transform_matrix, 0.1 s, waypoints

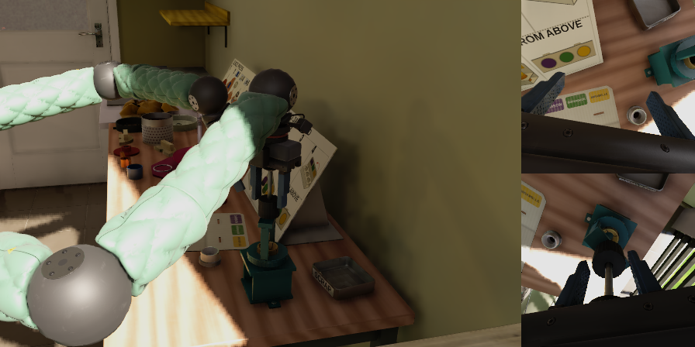R 795 -370 214, 0 0 -100, 50 -87 0, 51. L 828 -173 178, 36 -30 -88, -64 -76 0, 110. Camera 407 -1232 637, 37 86 -37, 92 -38 3
right matrix: 0.869 0.495 -0.001 0.795 0.495 -0.869 0.002 -0.370 0.000 -0.002 -1.000 0.214; gripper: 0.051
left matrix: 0.676 -0.645 0.358 0.828 -0.569 -0.765 -0.303 -0.173 0.469 0.002 -0.883 0.178; gripper: 0.110

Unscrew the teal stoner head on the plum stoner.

right matrix: 0.878 0.478 -0.001 0.796 0.478 -0.878 0.002 -0.371 0.000 -0.002 -1.000 0.215
left matrix: 0.676 -0.645 0.357 0.828 -0.569 -0.764 -0.303 -0.174 0.468 0.002 -0.884 0.178
